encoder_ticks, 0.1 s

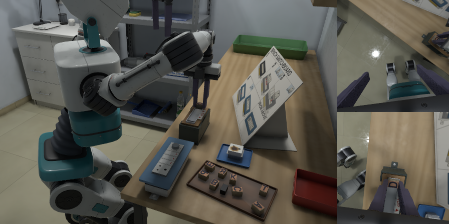R joints -45 143 57 103 -57 81 8, 431 -185 100, 0 0 -100, 72 -70 0, 27. L joints 159 9 -124 70 -23 105 -132, 367 69 340, 0 0 -100, 0 -100 0, 128. Torso joints 195. Base. Camera -47 -1021 595, 33 81 -49, 93 -38 1
1535,3674,2701,3225,1403,2973,2134,27,3861,2155,642,2843,1786,3239,544,128,195,0,0,2048

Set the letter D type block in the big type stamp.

1535,3674,2700,3225,1403,2971,2133,42,3861,2155,642,2843,1786,3239,544,128,195,0,0,2048
